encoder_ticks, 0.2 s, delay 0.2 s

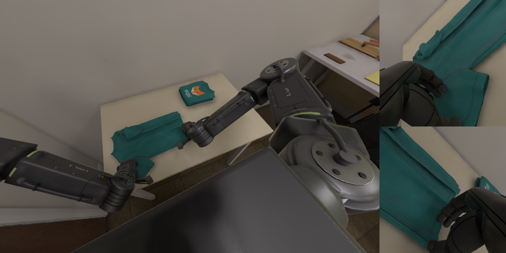R joints 81 48 -124 133 15 -76 110, 394 -153 42, 3 0 -100, 100 -3 3, 28, tips 12 19 104, 18 59 105, 3 60 105, -10 60 102, -23 62 92. L joints 96 21 -147 140 16 -81 141, 335 108 43, 2 0 -100, -100 4 -2, 39, tips 13 -14 104, 17 -66 106, 3 -65 105, -11 -66 102, -24 -68 92. Torso joints 691. Base. Camera 116 -31 598, 48 -24 -84, -44 -90 0
2966,2596,635,3565,2217,1185,3301,28,12,19,104,18,59,105,3,60,105,-10,60,102,-23,62,92,3139,2288,379,3641,2235,1122,3653,39,13,-14,104,17,-66,106,3,-65,105,-11,-66,102,-24,-68,92,691,0,0,2048

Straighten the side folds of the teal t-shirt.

2939,2581,627,3555,2178,1172,3323,28,12,19,104,18,60,106,3,60,105,-10,61,102,-23,62,92,3115,2283,373,3620,2219,1124,3656,39,13,-14,104,17,-66,106,3,-65,105,-11,-66,102,-24,-68,92,693,0,0,2048
